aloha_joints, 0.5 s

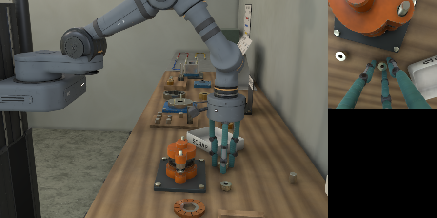R joints 9 3 53 91 -11 42 -80, 624 -110 865, 1 0 -100, -85 53 -1, 39. Torso joints 804. Base. Camera 549 -1053 1295, -9 96 -28, 100 10 0
[0.156, 0.050, 0.918, 1.591, -0.187, 0.726, -1.402, 0.31, 0.804, 0.000, 0.000, 0.000]

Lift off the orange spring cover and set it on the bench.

[0.158, 0.059, 0.758, 1.617, -0.235, 0.887, -1.357, 0.31, 0.804, 0.000, 0.000, 0.000]
